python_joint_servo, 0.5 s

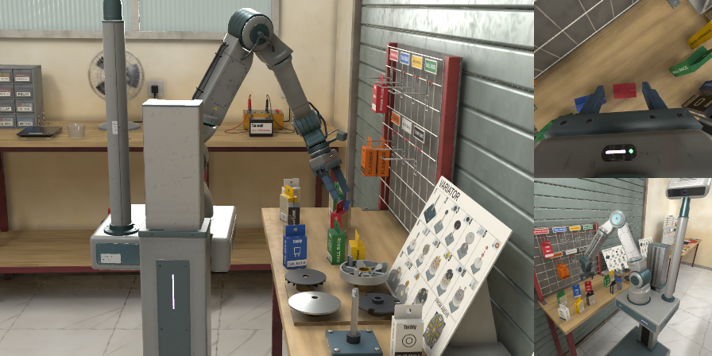R joints 88 22 32 129 -73 37 119, 198 -430 144, -21 -45 -87, -90 44 -1, 68. Torso joints 537. Base. Camera -1767 -249 674, 97 2 -24, 2 -100 1
arm.servo_j([1.543, 0.380, 0.554, 2.249, -1.268, 0.652, 2.069])
arm.gripper.move(0.068)
torso.move(0.537)
base.move(0.000, 0.000, 0.000)

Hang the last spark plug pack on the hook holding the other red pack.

arm.servo_j([1.473, 0.489, 0.485, 2.268, -1.470, 0.649, 2.278])
